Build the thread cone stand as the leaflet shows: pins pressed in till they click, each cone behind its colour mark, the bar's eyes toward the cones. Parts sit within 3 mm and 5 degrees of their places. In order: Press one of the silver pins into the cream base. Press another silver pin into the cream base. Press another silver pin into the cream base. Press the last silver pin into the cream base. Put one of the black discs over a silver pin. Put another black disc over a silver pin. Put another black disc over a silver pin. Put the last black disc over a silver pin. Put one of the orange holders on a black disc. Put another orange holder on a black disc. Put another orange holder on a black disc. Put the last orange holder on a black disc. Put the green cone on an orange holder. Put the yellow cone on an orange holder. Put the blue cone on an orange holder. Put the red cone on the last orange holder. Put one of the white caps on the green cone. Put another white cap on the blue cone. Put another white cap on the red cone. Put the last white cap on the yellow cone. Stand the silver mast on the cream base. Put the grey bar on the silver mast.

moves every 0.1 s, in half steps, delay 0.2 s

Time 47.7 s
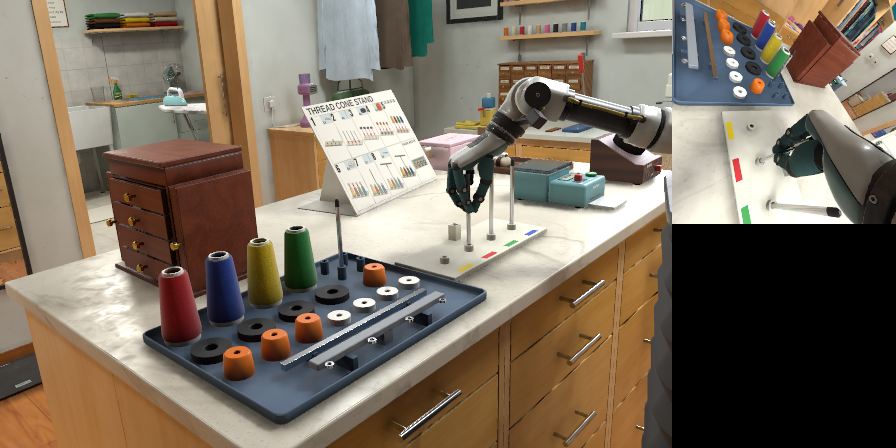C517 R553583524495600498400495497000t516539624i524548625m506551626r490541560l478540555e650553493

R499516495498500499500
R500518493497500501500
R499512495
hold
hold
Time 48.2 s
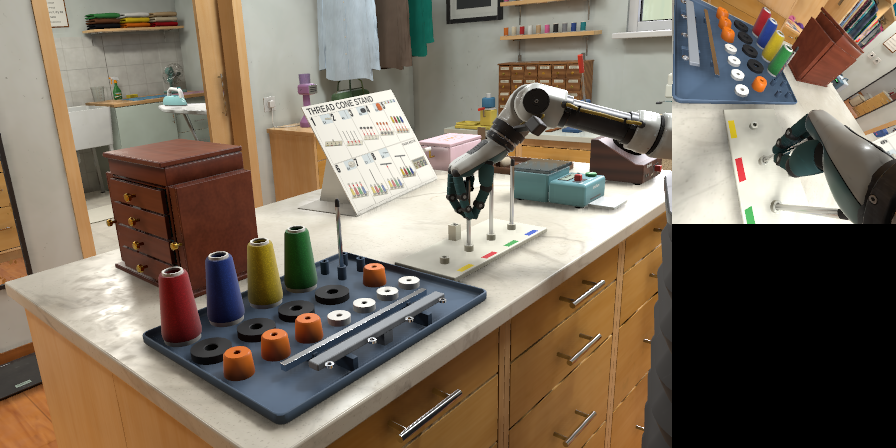C517 R554586523495600496400495497000t516539624i524548625m506551626r490541560l478540555e650554492

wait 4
R501506498
R501508498501500503500
R501512498
R500516500t500506498
R498520499m500496498
R498524499m500496499r500501499l500501499
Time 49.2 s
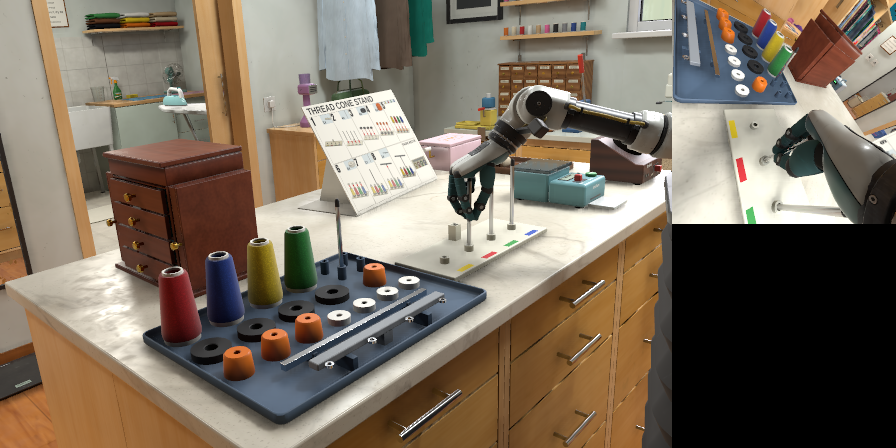C517 R554586523493600497400493497000t516539624i524548625m506551625r490541560l478540555e651554492

R498524499
R498524499
R498520496
hold
R499508497
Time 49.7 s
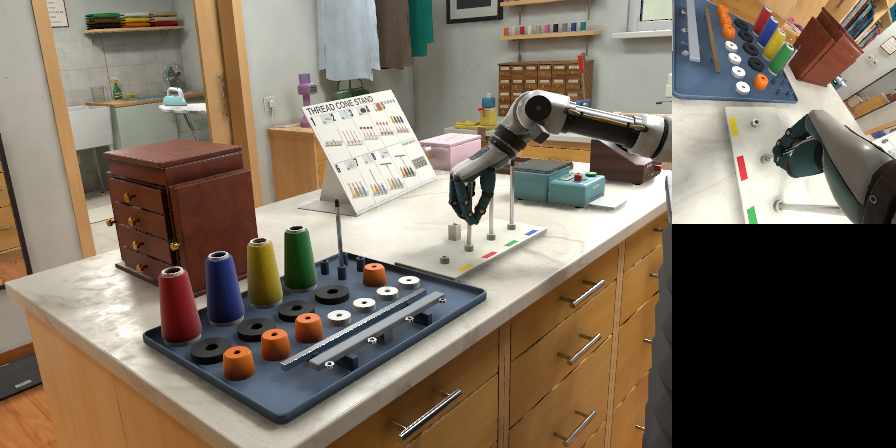C517 R554589523493600498400493497000t516539624i523547624m506547624r490542559l478541554e651555490

R499500497
R498492496
R498486496
R498486496
R497486498
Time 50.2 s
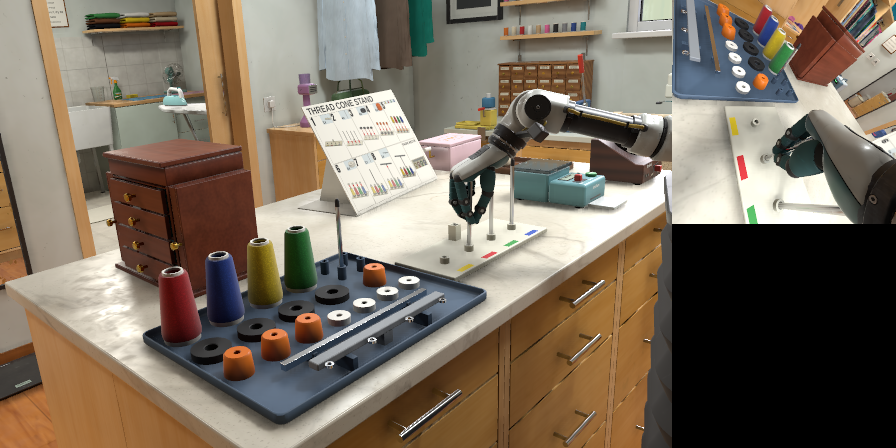C517 R554588523494600497400494497000t516539624i524548625m506548625r490542559l478541554e651555491

hold
hold
hold
hold
hold
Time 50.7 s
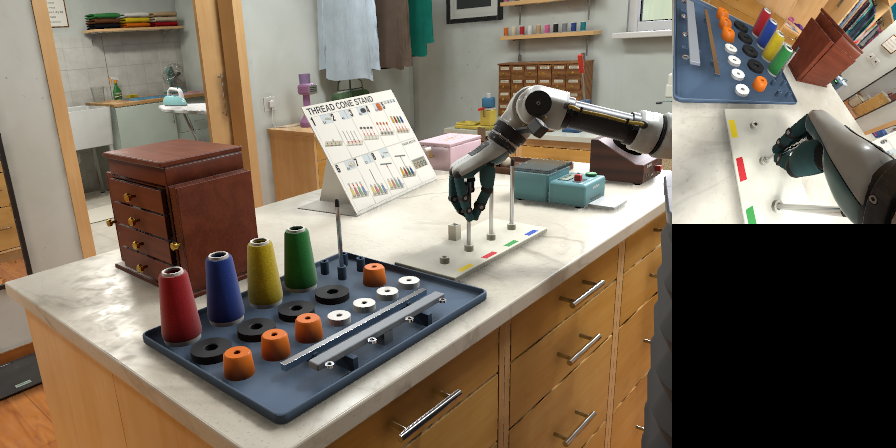C517 R554586523494600497400494497000t516539624i524549625m506549625r490542559l478541554e651554492

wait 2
R499496497t500503499i499498499m500499499
Rt500499500i500499500m500500501
R498496499t500498500i500502500m500502500
R498492499t500496500i501506501m500504500
R499474497t500489500i501514500m500515499r500499502l500500501
R499448497t499488500i500518499m500521499r500500502l501498503
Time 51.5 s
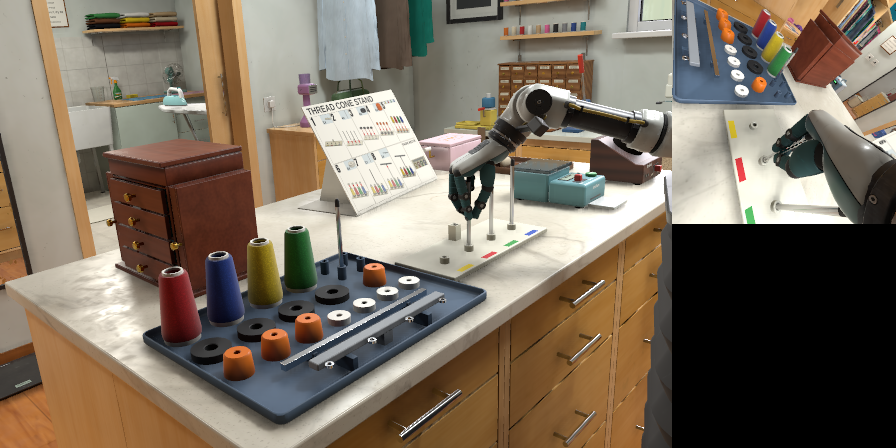C517 R554586523494600497400493497000t516538624i525551626m506549625r490542559l478541554e651554492

R501418498t499492500i499516498m500518499r500500503l500499504
R499400502i498507498m500507500r500500503l500499504
R495394513500504500500i499500500m500499501l500500502
R489404531502508501500r500500502l501500502
R483428557502514501500r500500502
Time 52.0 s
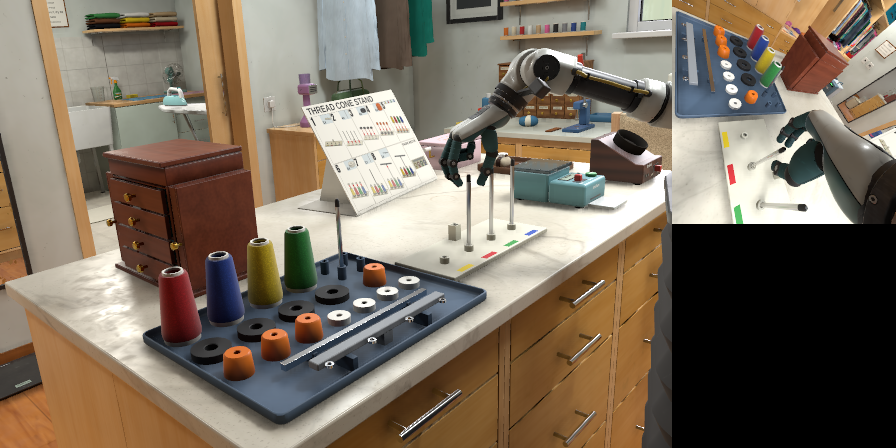C517 R554567523493600497400493498028t515527624i524569625m506570624r490541563l478539558e653544500

R478454580503520502500i500499500
R474478596505524503500r500499501
R472496607505526503500
R472506611505528503500r500499501
R473508605507528504500
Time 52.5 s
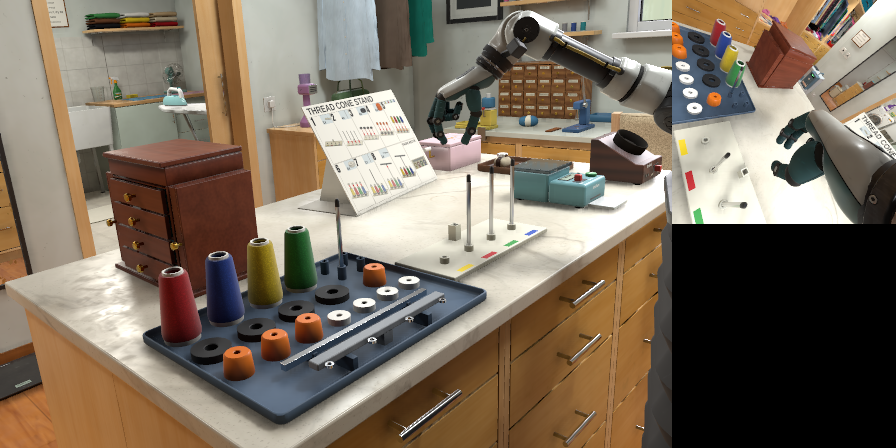C517 R549553542491600501401491513026t515526624i524567625m506567625r490541565l479539559e643540505

R478506585508522502500
R484506558506516501500
R491504532
hold
hold
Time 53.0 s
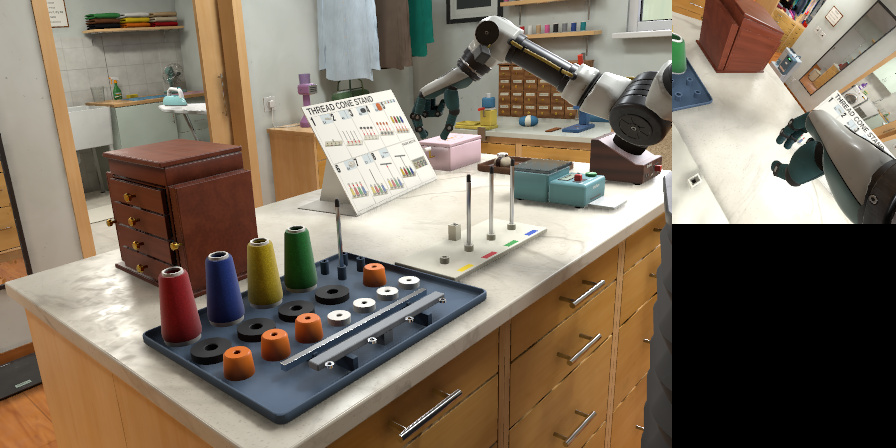C517 R544554564489599506406488531026t515526624i524567625m506567625r490540566l479539559e624541504

hold
hold
hold
R501500498
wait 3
B500502500
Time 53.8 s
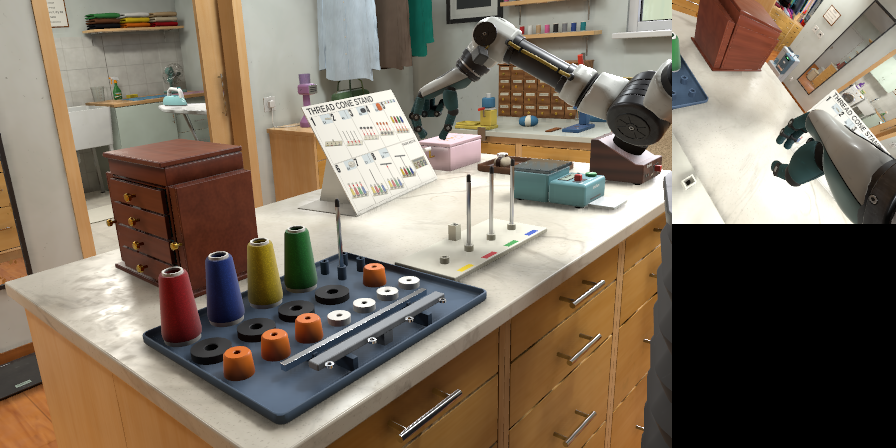C517 R544554565489599507406488532026t515526624i524567625m506567625r490540566l479539559e623541504

B501508499
B503516497
B504525495
B505534494
B506542492
B508549491
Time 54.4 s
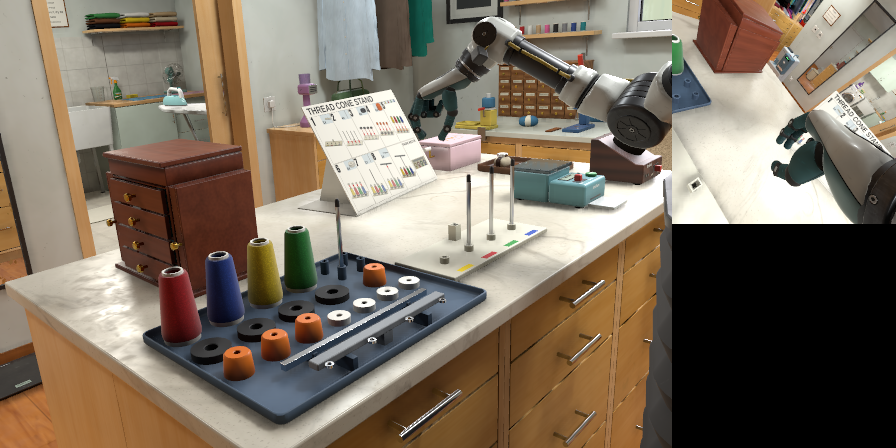C517 R542554561489599507406488532026t515526624i524567625m506567625r490540566l479539559e621541498

B509555490
B510560489
B510563488
B511568488
B511569488
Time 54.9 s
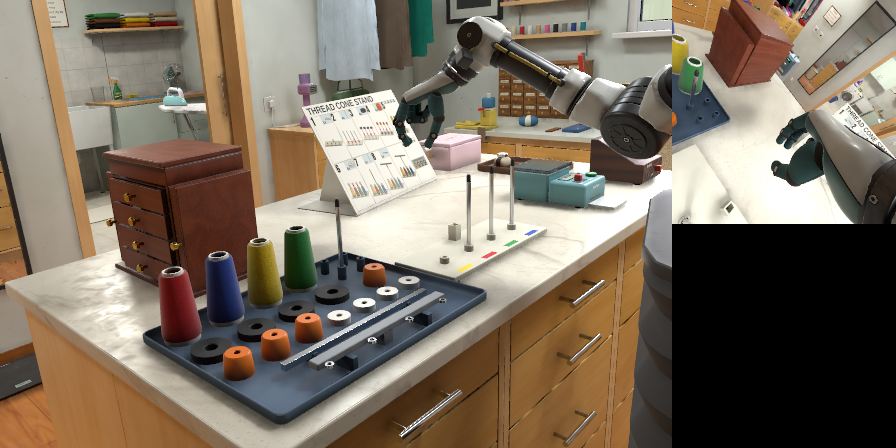C517 R533553543490599507407488535026t515526624i524567625m506567625r490540566l479539559e608541476

B511570487
B511570487
B511569487
B511568488
B510563489
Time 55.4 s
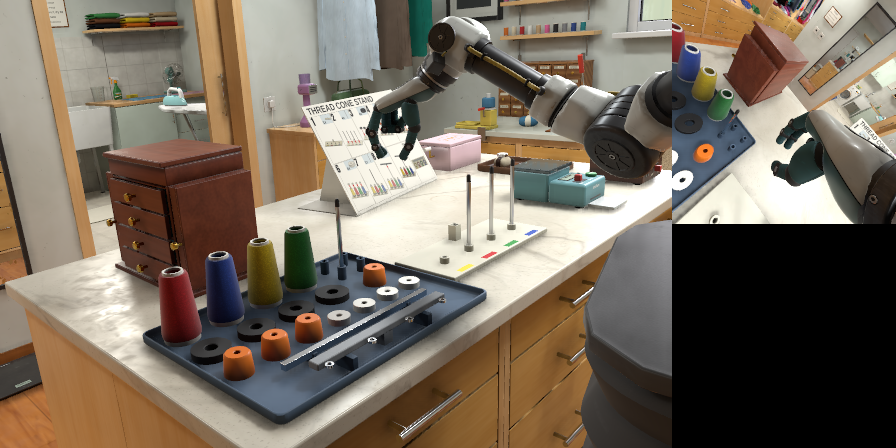C517 R518553517490599508409488539026t515526624i524567625m506567625r490540566l479539559e590541447

B510559489
B508552490
B507547491
B506539493
B505531494
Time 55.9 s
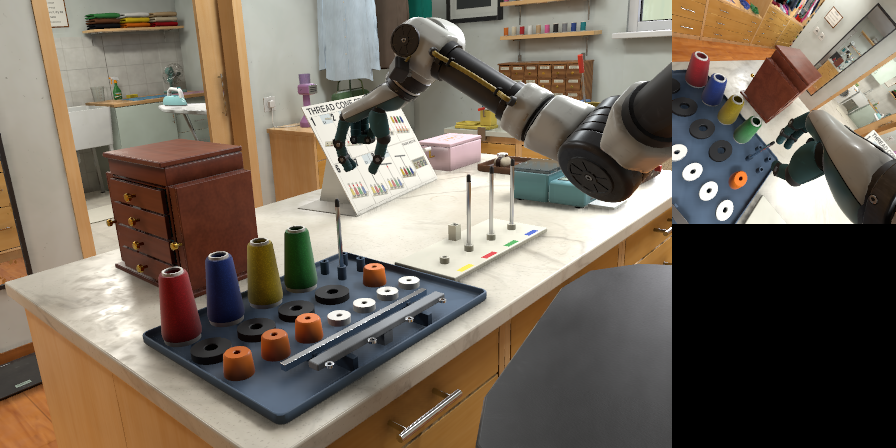C517 R503553494490599508411488543026t515526624i524567625m506567625r490540566l479539559e573541421

B504523496
B503515497
hold
hold
hold
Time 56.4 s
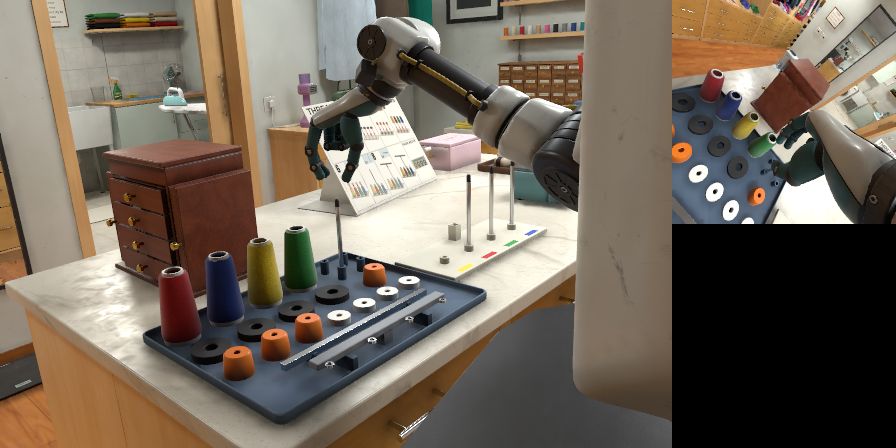C517 R492553480492599509412488545026t515526624i524567625m506567625r490540566l479539559e567540409

hold
hold
hold
hold
hold
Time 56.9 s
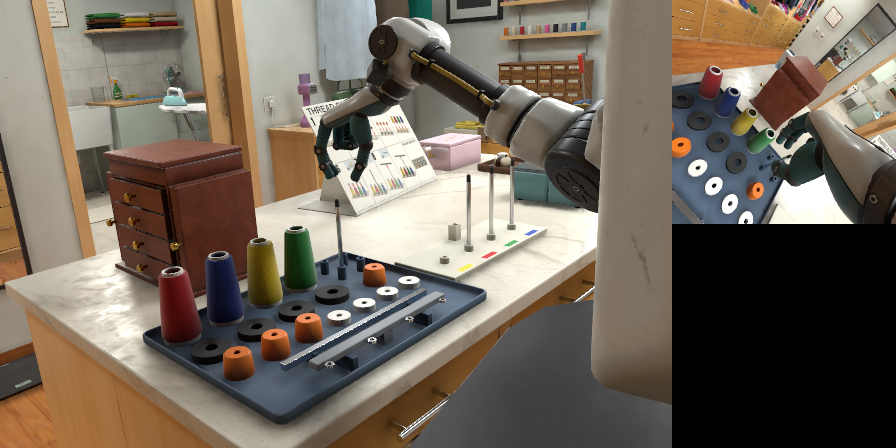C517 R495553481491599509412488545026t515526624i524567625m506567625r490540566l479539559e567540410

hold
R507502500
hold
R503506499
R503518499e474522496
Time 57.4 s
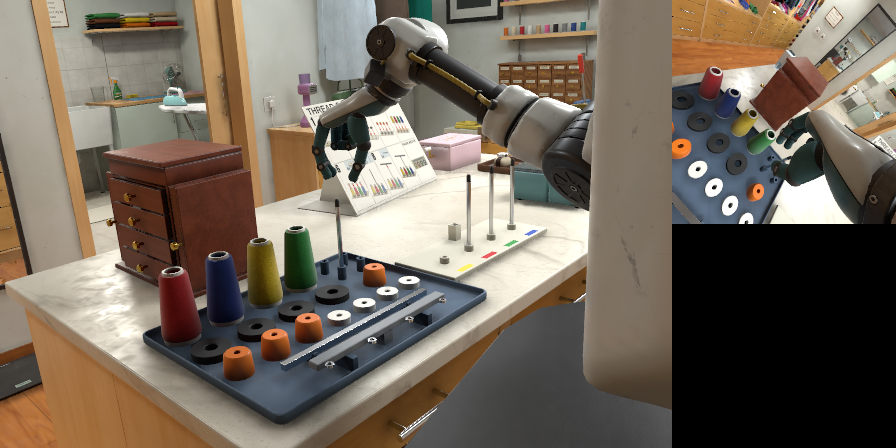C517 R494553481491599508412488545026t515526624i524567625m506567625r490540566l479539559e568540410

R504534500e476538497
R504552500e476554497
R504558500e479558497
R504558500e479556497
R504548500e479552500
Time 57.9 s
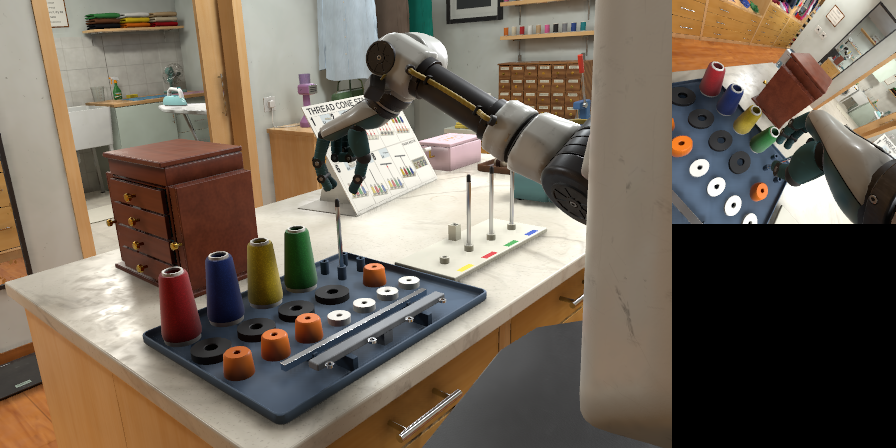C517 R494560481491599508412488545026t515526624i524567625m506567625r490540566l479539559e568545409

R504542500500500500500e479550500
R504544500e479550500
R506544501e481548501
R506540501e483548502
R505532499e482546503
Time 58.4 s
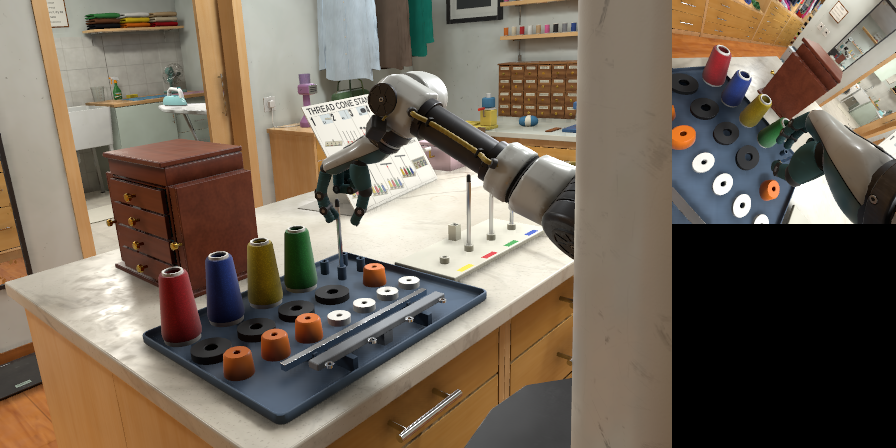C517 R494571481491599508412488545026t515526624i524567625m506567625r490540566l479539559e568558410

R505518499e479534504
R504504500
hold
hold
hold
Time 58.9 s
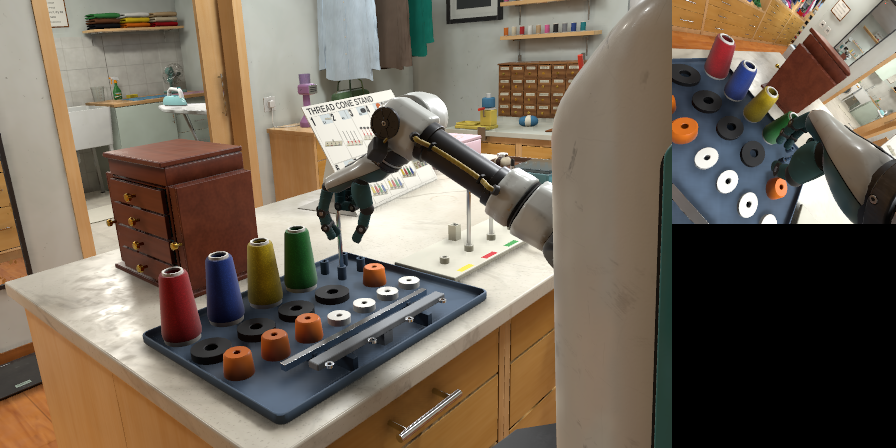C517 R494579481491599508412488545026t515526624i524567625m506567625r490540566l479539559e569565411

R504506500
R503498502
R506476506499502502500
R506456517499506502500
R506448541501512503500
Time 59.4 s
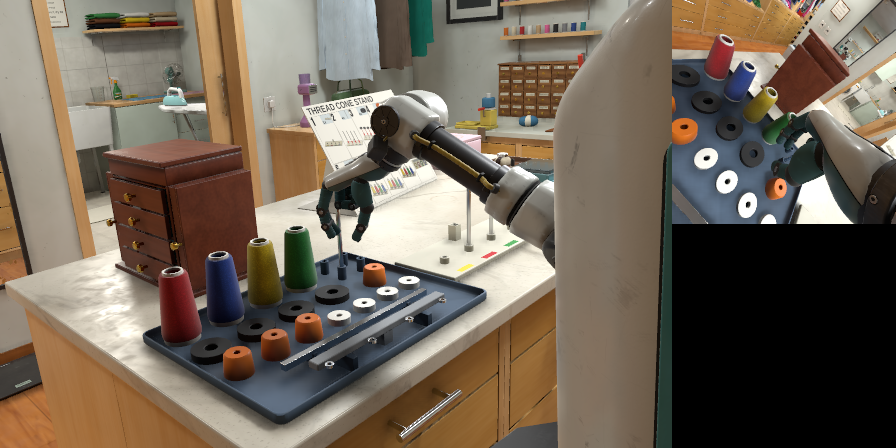C517 R494578481491599508412488545026t515526624i524567625m506567625r490540566l479539559e569565411

R505448563498518503500
R500448579495524504500
R496452574494524503500
R492464553493518500500
R492486530494512499500
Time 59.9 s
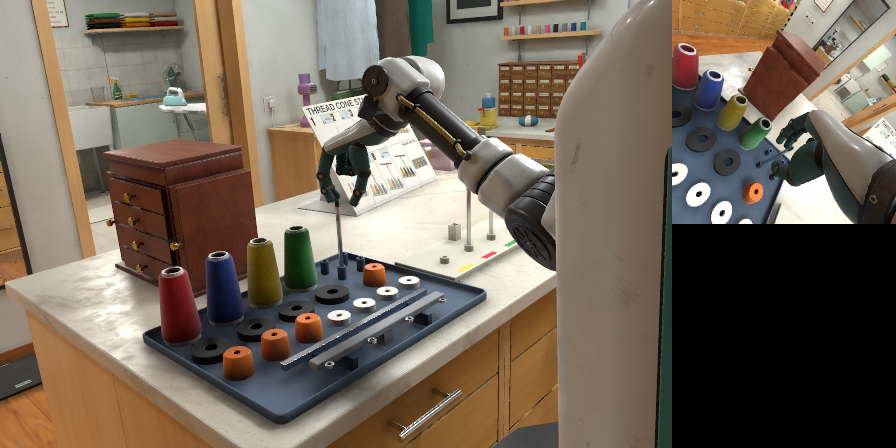C517 R495566491490599508417487554026t515526624i524567625m506567625r490540566l479539559e557556416

R495526516
R499562509498504499500
R501594505
R501602503
R504588500
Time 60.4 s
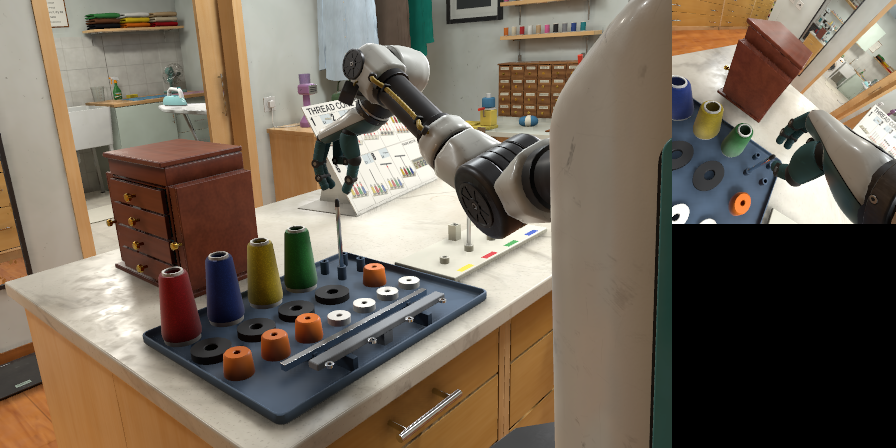C517 R492563501490599504424490564026t515526624i524567625m506567625r490540566l479539559e545549417

R504560500
R504532500
hold
R503502499
hold
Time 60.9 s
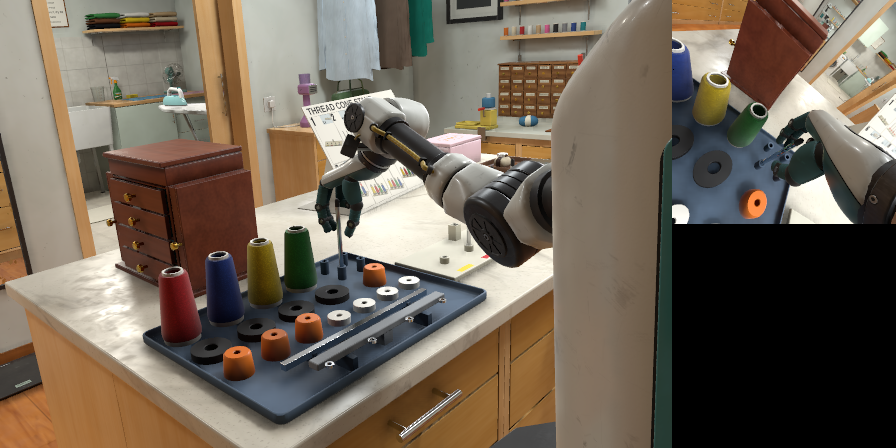C517 R492582502490599503425490565026t515526624i524567625m506567625r490540566l479539559e547556415

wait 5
R506504501
hold
R506504501
hold
hold
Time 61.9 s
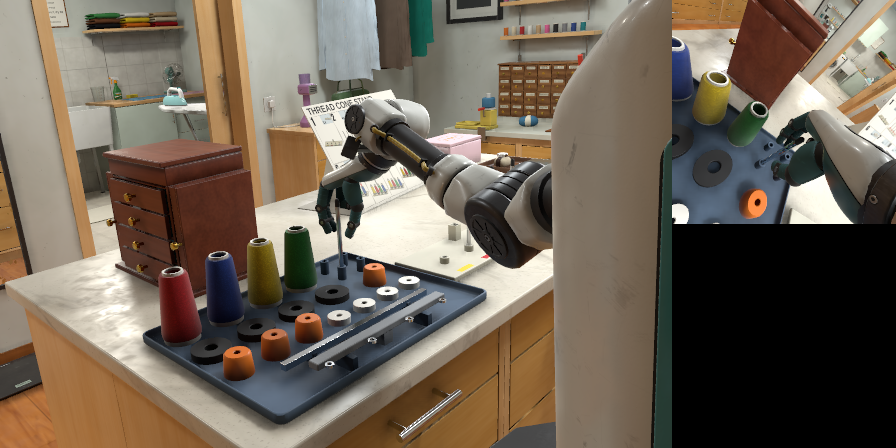C517 R492583502490599503425490565026t515526624i524567625m506567625r490540566l479539559e547556415

R503514499
R501526498
R501530498
R503524499
hold
hold
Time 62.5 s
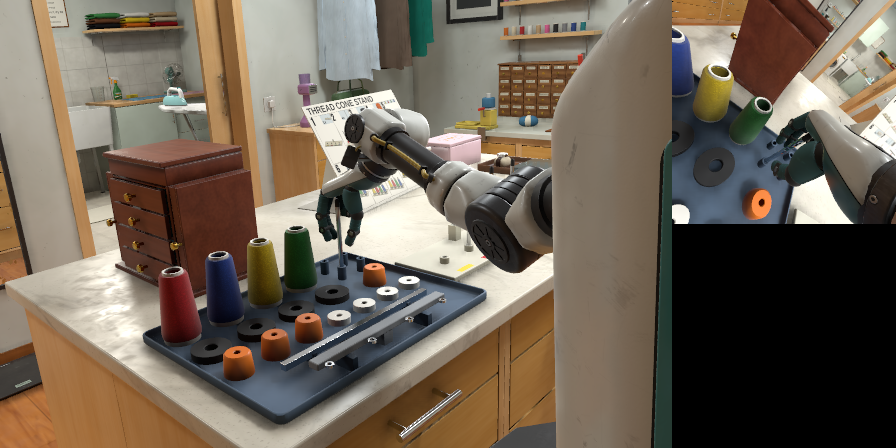C517 R492587502490599503425490565026t515526624i524567625m506567625r490540566l479539559e547557414

hold
R504504500t500504500i500495500m500495500
hold
Rt500504500i500495500m500495500
R503504499t500504500i500495500m500495500
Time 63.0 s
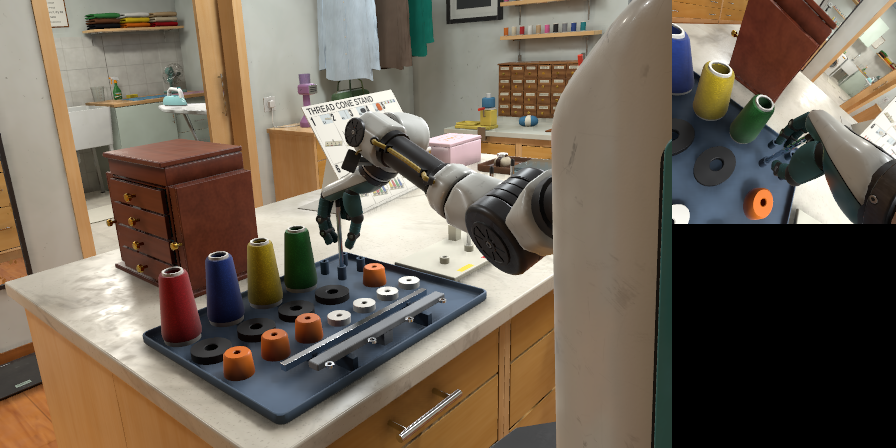C517 R492588502490599503425490565022t515528624i524565625m506565625r490540566l479539559e548558414

Rt500504500i500495500m500495500
Rt500504500i500495500m500495500
Rt500504500i500495500m500495500
Rt500504500i500495500m500495500
Rt500504500i500494500m500495500
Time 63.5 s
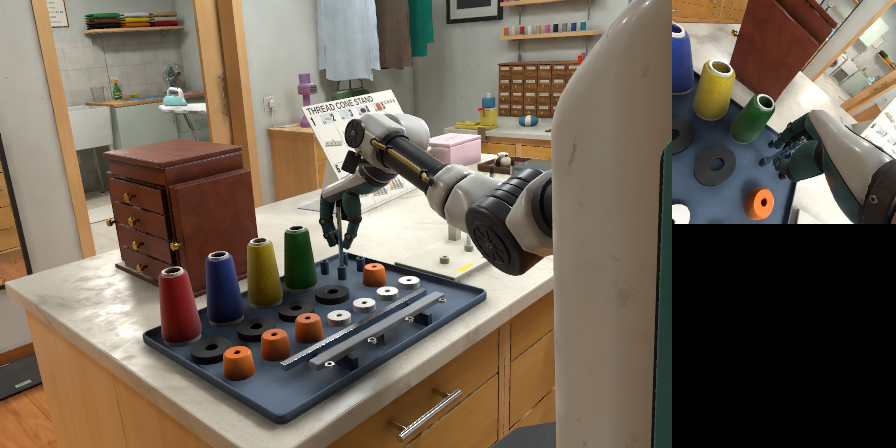C517 R492588502490599503425490565008t515534624i524557625m506557625r490540566l479539559e548558414

Rt500505500m500495500
Rt500502499i499499499m500499499
Rt500505498i499498498m500499498r500500497l500500498
hold
Rt500507498i499496499m500497499l500500497
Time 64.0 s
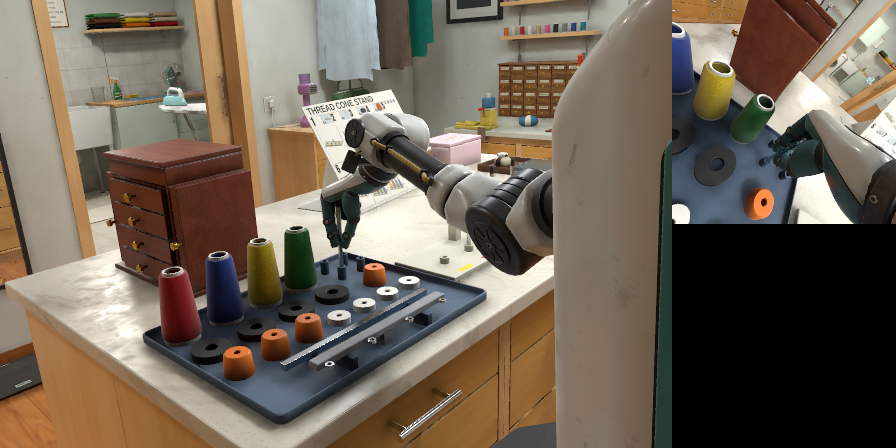C517 R492588502490599503425490565000t515537625i524552626m506552626r490540566l479539559e548558414

Rr500500497
R503498502l500500498
R503482502r500500497l500501498
R504466500r499501498l500501498
R504458500503500499500
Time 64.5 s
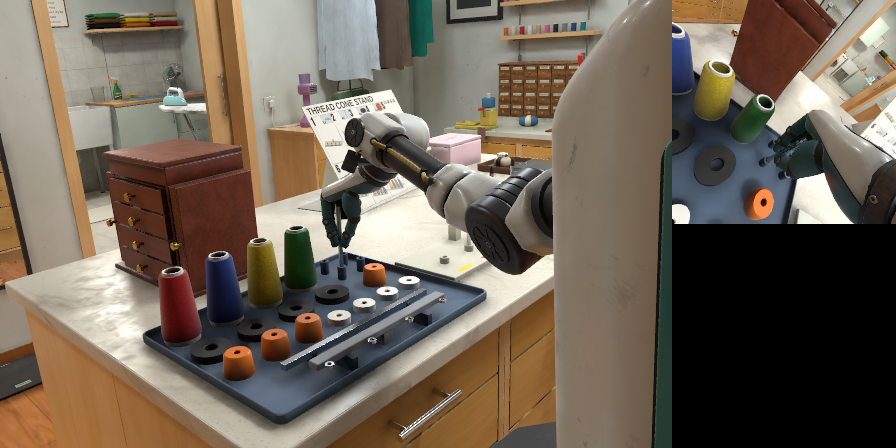C517 R492588502490599503425490565000t515538624i524551625m506551625r491540562l479539556e547558414

R507462500
R520472502500504500500
R539486504499510502500
R567496509499514502500
R590502513500518500500
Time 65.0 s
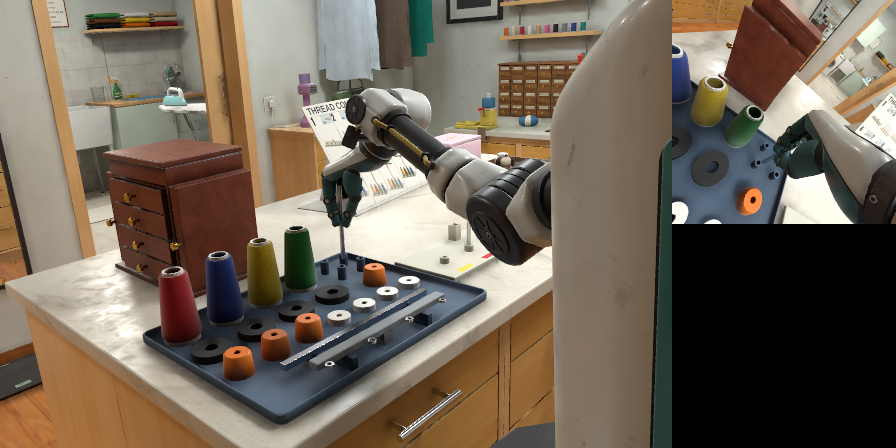C517 R494578502491599504426490566000t515538624i524551625m506551625r490541560l478541554e548555415

R605504515500522500500
R609506515498524499500
R607506514498524499500
R607506514498522499500
R601510513499520502500
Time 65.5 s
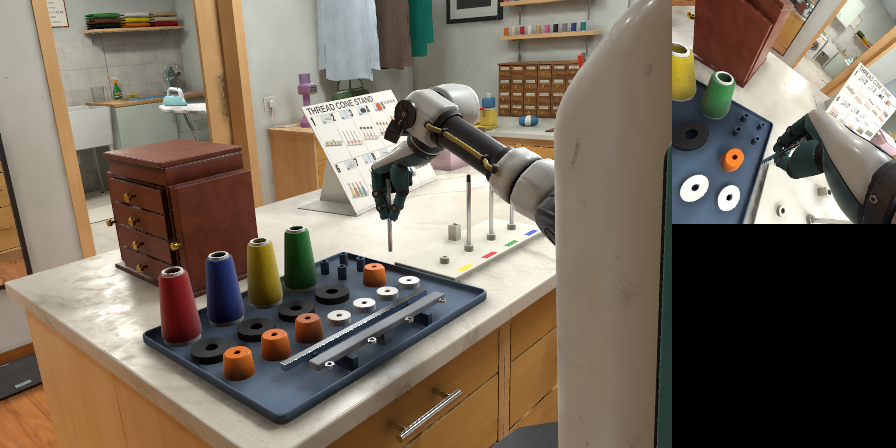C517 R517578505492600506439491579000t515538624i524551625m506551625r490541560l478541554e568557415

R591514512499520502500
R565518508500514500500
R539518504500508500500
R520514502
hold
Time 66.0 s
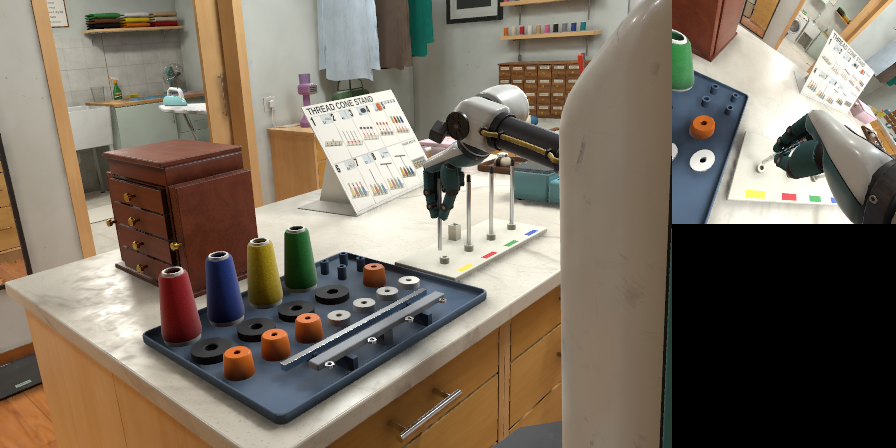C517 R538581508493600507452491587000t515538624i524551625m506551625r490541560l478541554e589552414

hold
hold
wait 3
R504506498497500498500
R502508497496500495500
R500510496
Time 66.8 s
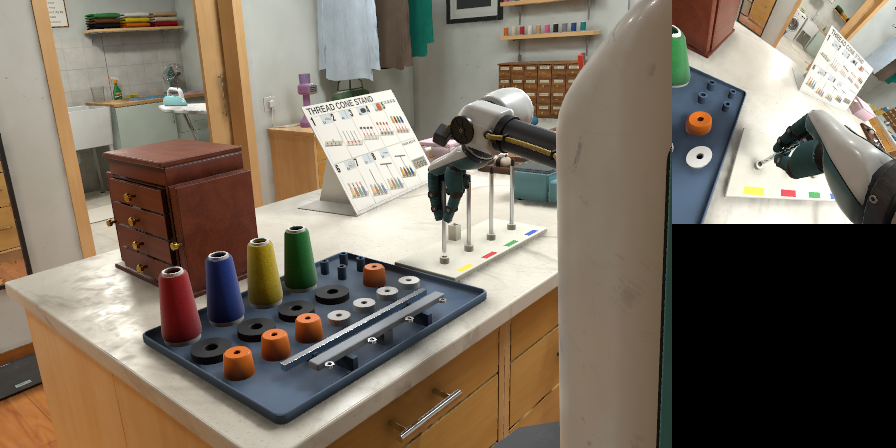C517 R539582509493600507453491588000t515538624i524551625m506551625r490541560l478541554e591551413

R501512498498500499500
R504514500
R504514500
R505518499
R507520500
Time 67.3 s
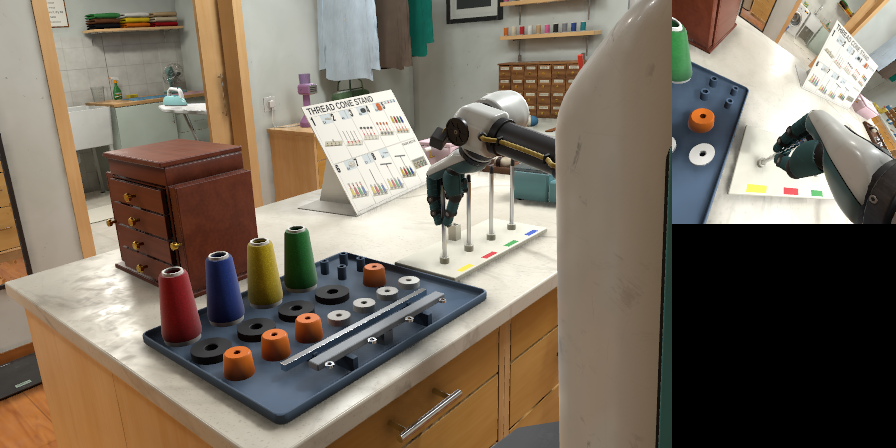C517 R539584508495600505453494588000t515538624i524551625m506551625r490541560l478541554e589553413

hold
R504508500
hold
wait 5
R504506500498500499500
R502508501
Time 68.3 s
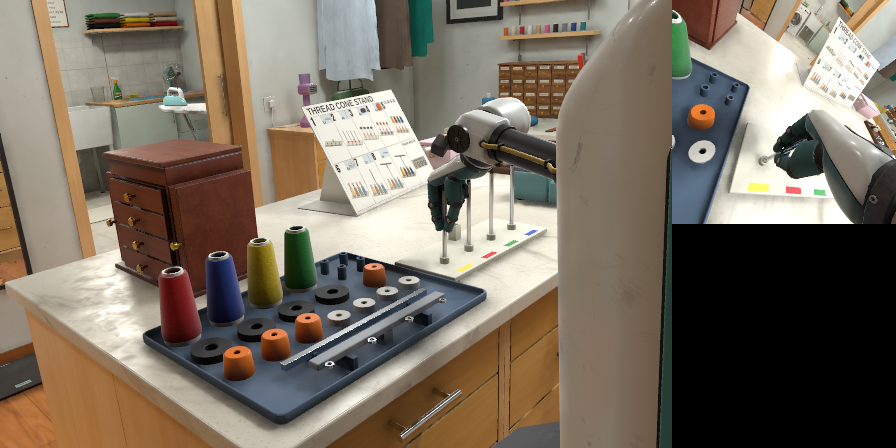C517 R539586508495600505453494588000t515538624i524551625m506551625r490541560l478541554e589553413

R502512501498500499500
R504518500
R504522500
R504526500
R504526500
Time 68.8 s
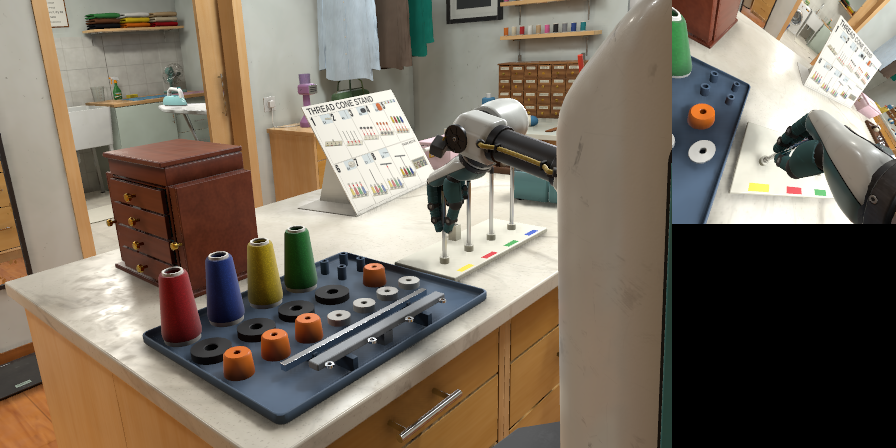C517 R539587508496600504453494588000t515538624i524551625m506550624r490541560l478541554e587554413

R504528500
R502524501
hold
R503510499
R503502499
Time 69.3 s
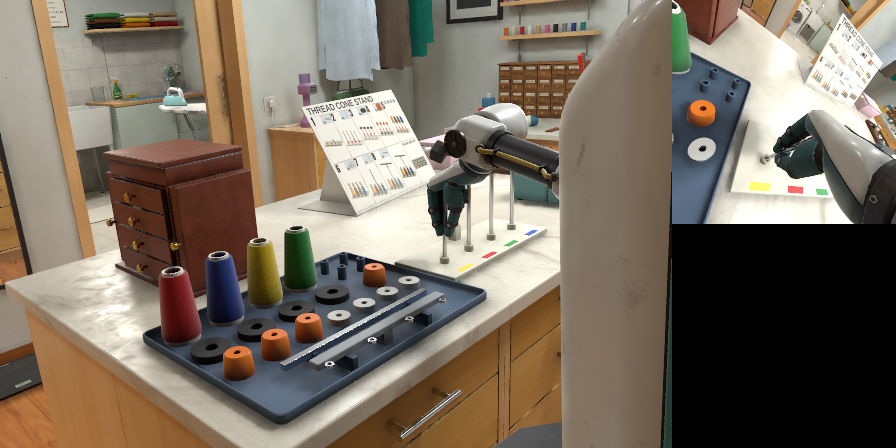C517 R539589508496600504453495588000t514538624i523550625m506549624r490541560l478541554e586555413

R503494499
R503488499
R503486499t501505499r500501499
R504486500
R504490500t501506499
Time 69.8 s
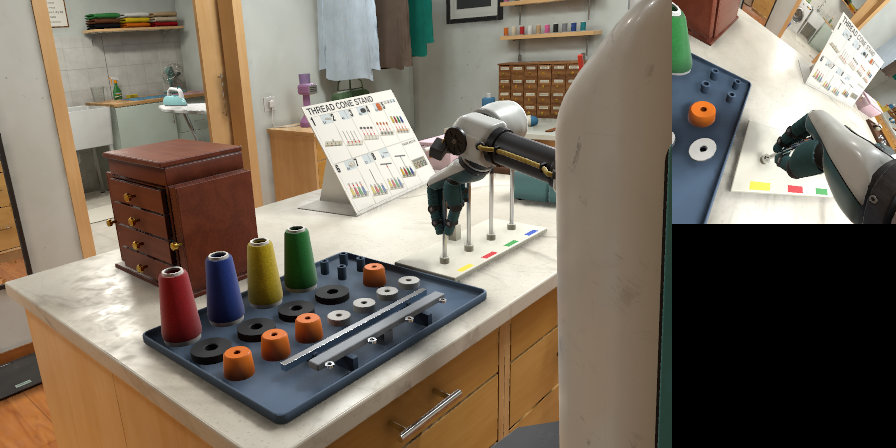C517 R539588508496600503453496588000t514538624i524551625m506550624r490541560l478541554e587554413

hold
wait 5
R504498500t501504498i499497499m500500499
Rt501498499i500504500m500506500r500500502l500500502
Rt501491500i501512501m500514501r500500504l501499504
R504496500t500489500i501513500m500515501r500500504l500500503
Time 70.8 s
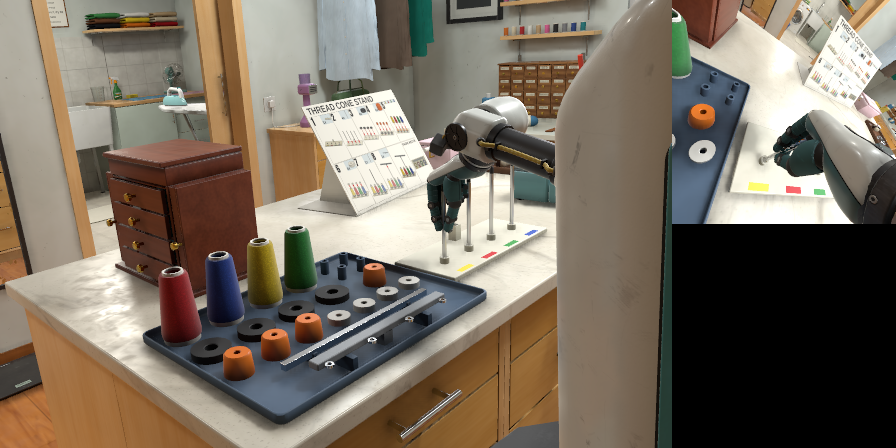C517 R539586508496600503453495588000t515539625i524552626m506550624r490542559l478541554e587554413

R503478499i500511500m500511501r500500503l500500502
R503450499i499505499r500500502l500500502
R503418499m500501500
R502400497r500499501
R496398495r500499501l501499501
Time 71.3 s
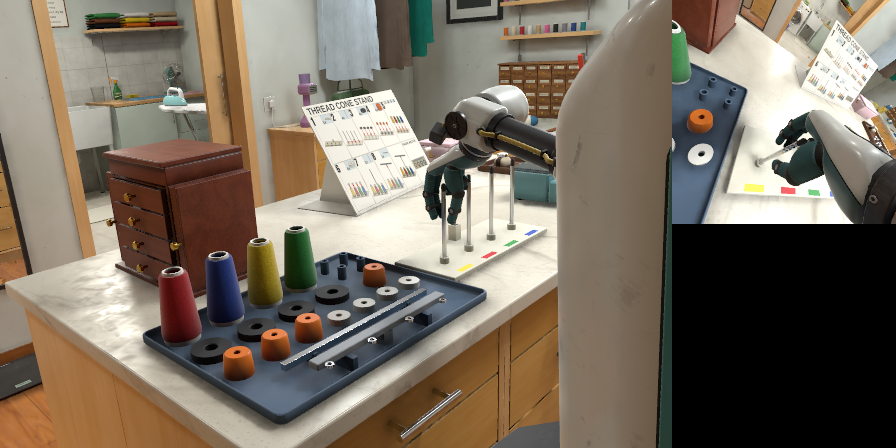C517 R539580508496600504453495588024t515528624i524566626m506566625r490542564l478540558e587551414

R485412489499498497500
R471446483r500499501
R456480476499498497500
R436518467498498496500
R419542457499498495500
